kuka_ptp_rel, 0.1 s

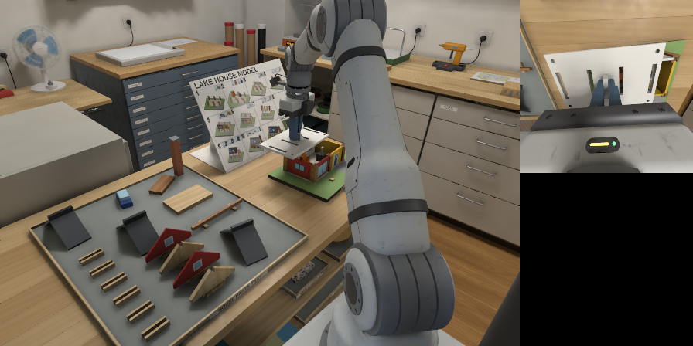R joints 36 42 76 0 63 -43, 579 -372 138, -1 0 -100, 14 -99 0, 7. Torso joints 552. Base. Camera -56 345 585, 63 -57 -52, -67 -74 1

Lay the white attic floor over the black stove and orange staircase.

PTP_REL {A1 1.64, A2 1.67, A3 -2.20, A4 -0.18, A5 0.61, A6 -1.85}
GRIP(0.2)
